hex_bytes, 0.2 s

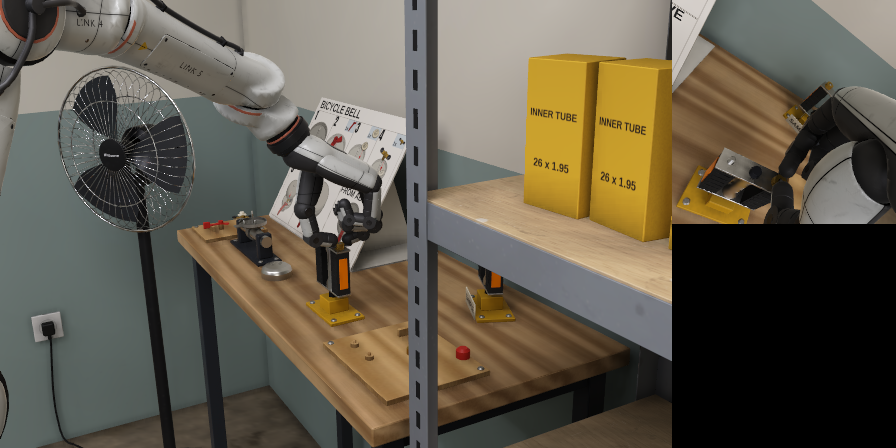R -6 385 1106, 0 100 0, 95 1 32, 0, tips 24 51 154, 26 80 157, 9 64 105, -14 58 93, -30 56 83. Camera 506, -1 30 95, 100 4 0

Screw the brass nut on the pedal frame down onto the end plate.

804800802800800800F168027CA8097F6842802800800800800800800800800800
